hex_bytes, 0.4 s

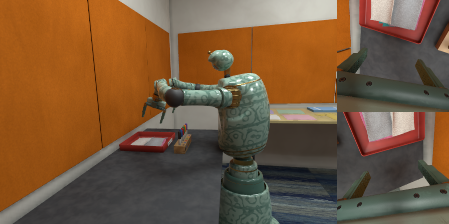R -32 267 1691, -32 94 8, -92 -33 21, 109. L -112 265 1342, -31 95 9, 92 33 -23, 110. Base. Camera 493, -1 17 99, 100 5 0

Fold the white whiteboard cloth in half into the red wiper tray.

59A69E7119777F581003359D96870E6927FD80600F800800800
